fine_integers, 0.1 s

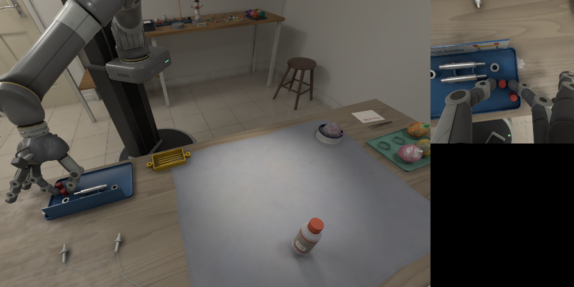R 200 -628 781, 15 -29 -94, -87 -49 1, 24, tips 0 -25 176, 30 117 164, 0 23 178, -30 118 162. Base. Camera 770 -785 1273, -27 68 -68, 94 35 -3
19955,-62777,78132,25375,-14792,4203,2396,0,-2475,17596,3034,11712,16351,0,2251,17820,-3034,11828,16239,0,0,0

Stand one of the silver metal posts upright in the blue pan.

19957,-62790,79014,25377,-14792,4203,2429,0,-2498,17591,3034,12412,15751,0,2209,17823,-3034,12432,15751,-30,0,3
